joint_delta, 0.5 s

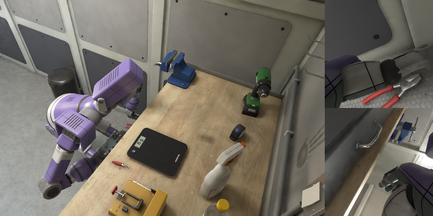R joints 38 51 -62 138 -150 -72 22, 336 -128 726, 40 -39 83, 11 92 38, 96, tips 15 -13 123, 21 105 125, 4 106 125, -13 107 122. L joints 31 57 -83 67 -7 -32 -158, 58 471 98, 7 -24 -97, 30 -92 25, 95, tips 122 -10 45, 22 -118 119, 4 -122 122, -14 -117 118. Torso joints 24. Camera 808 -608 1693, -28 63 -72, 89 46 6

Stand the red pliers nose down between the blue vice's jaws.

R500500500499500499500500t500500500i500501500m500499500r500499500 L534380467283462598538499t501499498i500499500r500500500
